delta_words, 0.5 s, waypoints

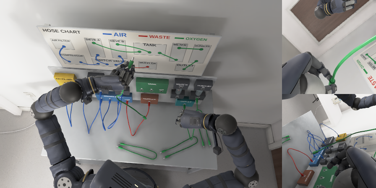R 193 897 283, 1 90 43, -100 0 2, 26, tips 15 19 124, 15 75 125, 7 43 74, -10 40 66, -21 39 60. L -45 642 407, 53 -1 85, -85 0 53, 0, tips 16 -36 124, 16 -58 125, 7 -45 63, -10 -43 56, -22 -41 51. Base. Camera 1442, 0 91 42, 100 1 0

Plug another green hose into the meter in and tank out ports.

R close 1t500500500i500500500m500500499r500500500l501500500 L right 0 close 1t503471487i506529485m500500500r500501500l501501501 B500500500
